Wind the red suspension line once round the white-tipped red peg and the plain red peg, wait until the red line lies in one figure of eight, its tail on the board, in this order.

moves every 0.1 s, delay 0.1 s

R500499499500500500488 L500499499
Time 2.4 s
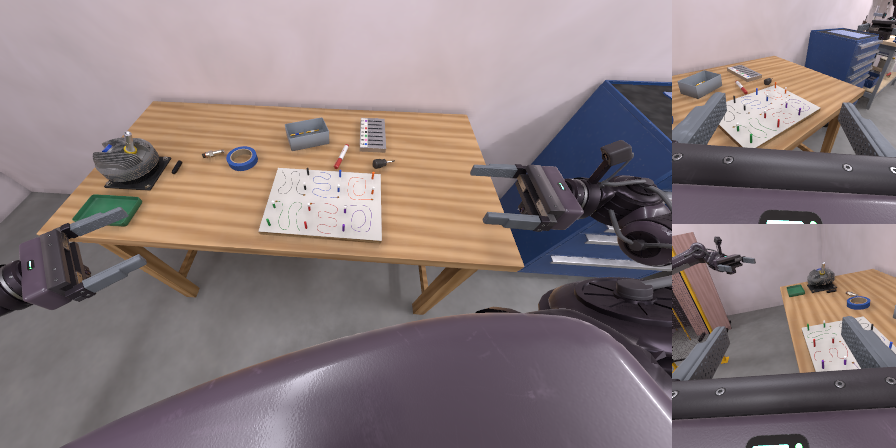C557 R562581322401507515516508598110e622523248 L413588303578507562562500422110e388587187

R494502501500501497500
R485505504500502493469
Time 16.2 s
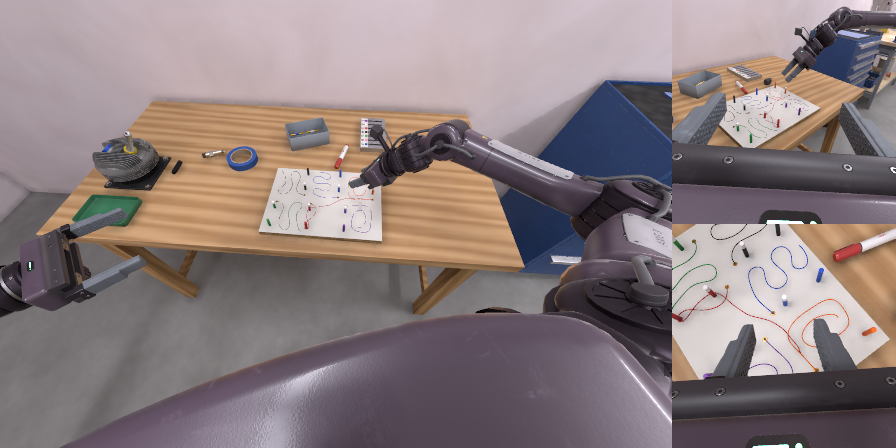C557 R514631378448575540561500579063e605572300 L413588303578507562562499422110e388587187

R490473465502499504540
R491478467502499503500
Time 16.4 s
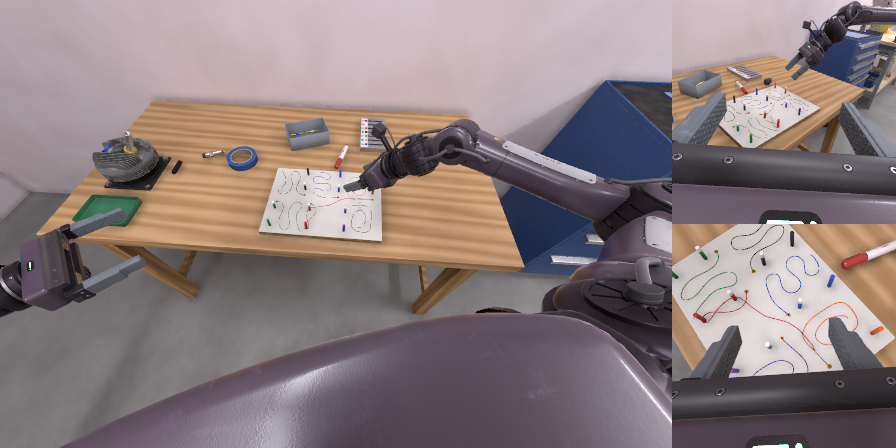C557 R512624371445572542561500579092e609569296 L413588303578507562562499422110e388587187

R492485471
R494491480
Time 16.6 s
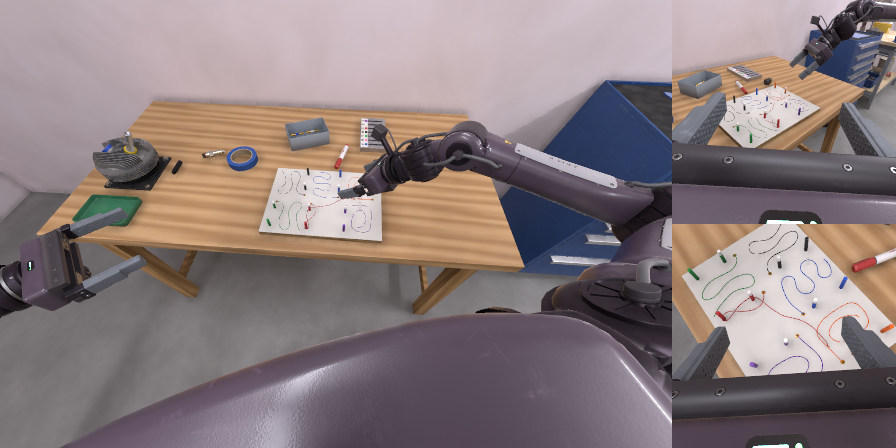C557 R510620364444571543560500580110e612566293 L413588303578507562562499422110e388587187

hold
hold
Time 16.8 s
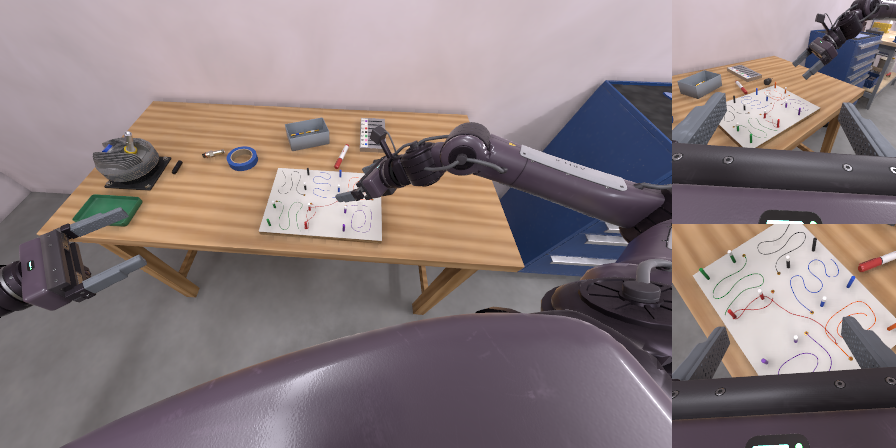C557 R509619360444571543560500580110e613565292 L413588303578507562562499422110e388587187

hold
hold
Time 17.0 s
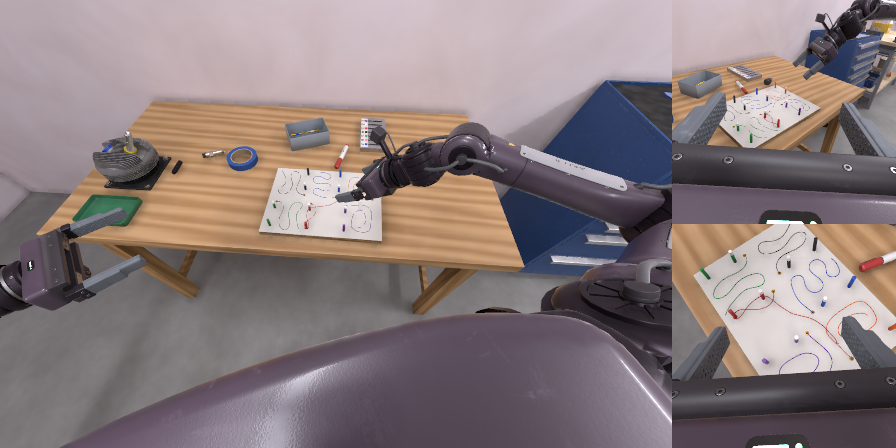C557 R509619360444571543560500580110e613565292 L413588303578507562562499422110e388587187

R501499498
hold
hold
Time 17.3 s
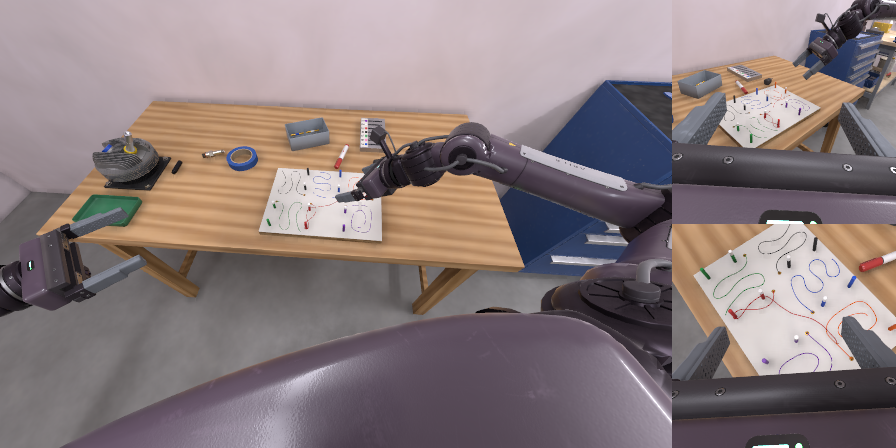C557 R509619360444571542560500580110e613565292 L413588303578507562562499422110e388587187

hold
hold
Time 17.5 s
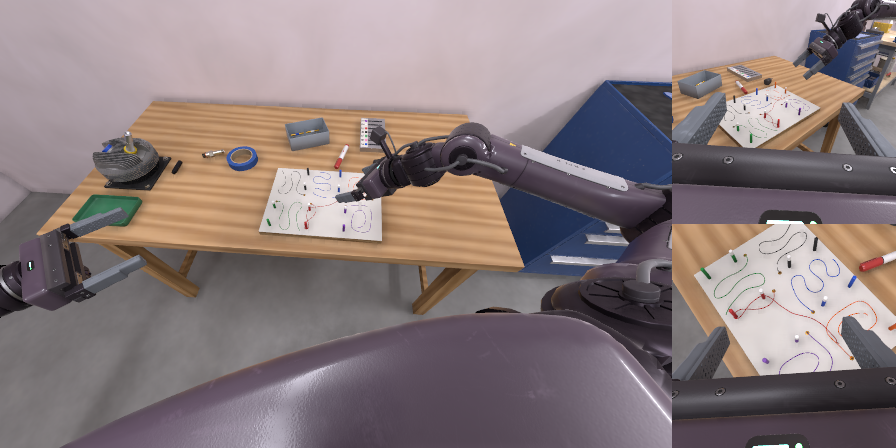C557 R509619360444571542560500580110e613565292 L413588303578507562562499422110e388587187

hold
hold
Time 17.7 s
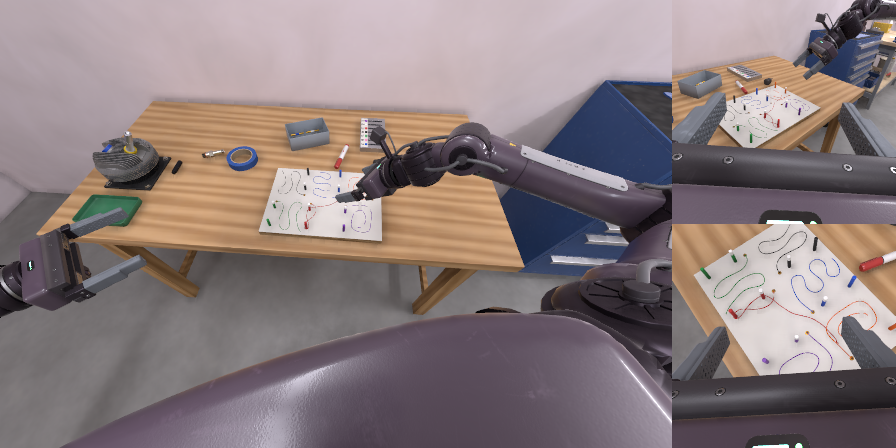C557 R509619360444571542560500580110e613565292 L413588303578507562562499422110e388587187

hold
hold
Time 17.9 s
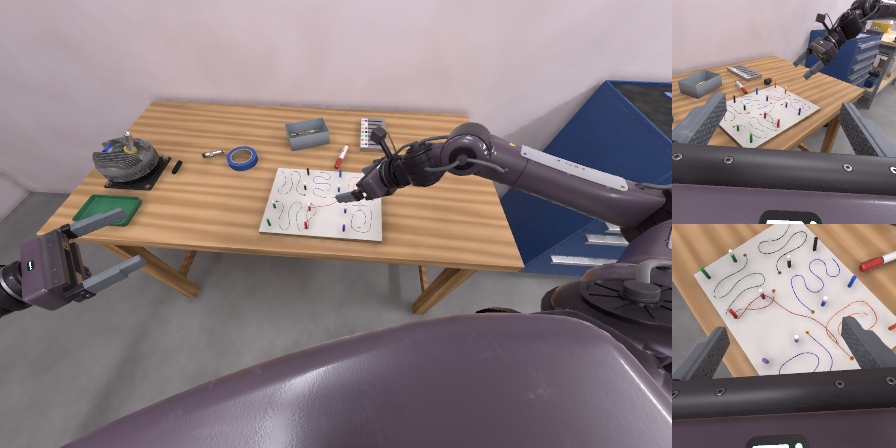C557 R509619360444571542560500580110e613565292 L413588303578507562562499422110e388587187

hold
hold
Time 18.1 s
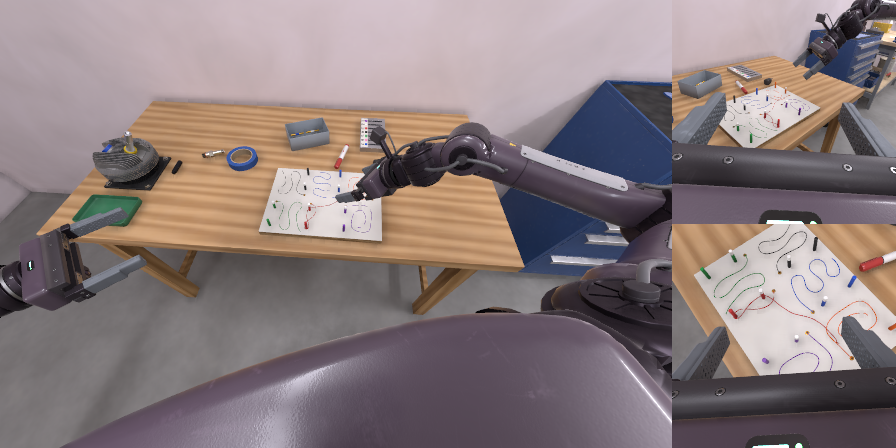C557 R509619360444571542560500580110e613565292 L413588303578507562562499422110e388587187

done
